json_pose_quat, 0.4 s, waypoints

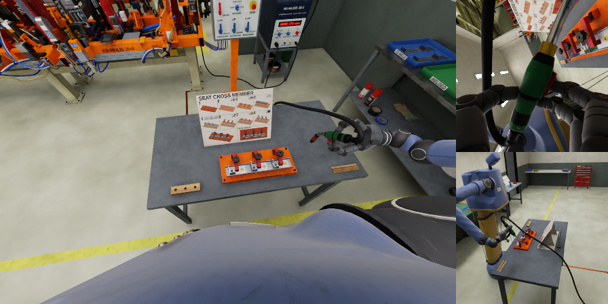R 467 -509 296, 17 98 0, -48 9 -88, 37, tips 0 -32 159, 15 37 163, -15 17 160. Base. Head -8 58. Camera 123 -21 844, 52 -7 -85, -14 -99 -1
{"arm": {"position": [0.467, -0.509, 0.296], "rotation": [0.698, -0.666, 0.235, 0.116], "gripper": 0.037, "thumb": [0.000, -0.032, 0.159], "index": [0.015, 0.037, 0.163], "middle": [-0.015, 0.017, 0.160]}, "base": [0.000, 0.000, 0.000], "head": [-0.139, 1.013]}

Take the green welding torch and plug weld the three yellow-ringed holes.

{"arm": {"position": [0.366, -0.477, 0.320], "rotation": [0.699, -0.666, 0.231, 0.120], "gripper": 0.022, "thumb": [0.000, -0.021, 0.154], "index": [0.015, 0.026, 0.161], "middle": [-0.015, -0.001, 0.148]}, "base": [0.000, 0.000, -0.001], "head": [-0.124, 1.008]}
